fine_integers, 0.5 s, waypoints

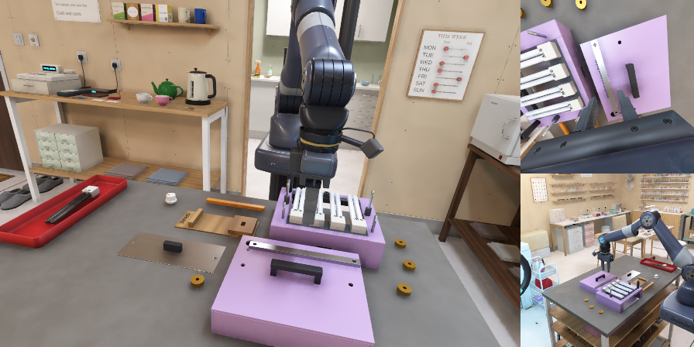R 617 96 1025, 0 0 -100, 100 1 0, 38. Base. Camera 1094 84 1290, -91 -16 -39, -20 98 6
61664,9600,102466,-22099,-22297,46,3788,0,0,0

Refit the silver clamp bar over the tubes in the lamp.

61530,9713,93432,-22100,-22292,47,3788,2,4,1
